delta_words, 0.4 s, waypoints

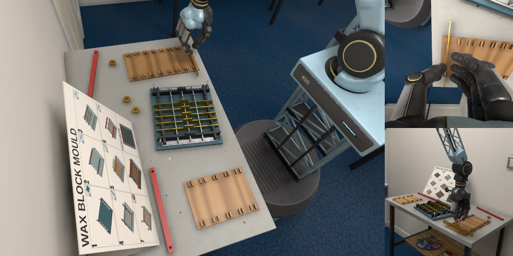R 79 723 820, -5 100 -2, -94 -5 -35, 8, tips 0 -16 176, 30 14 178, 0 14 178, -30 14 178. Camera 1610, 10 86 51, 99 -11 0

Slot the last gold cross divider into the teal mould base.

R down 14 away 10 cw 2 open 1t500499500i500499500m500500500r500500500
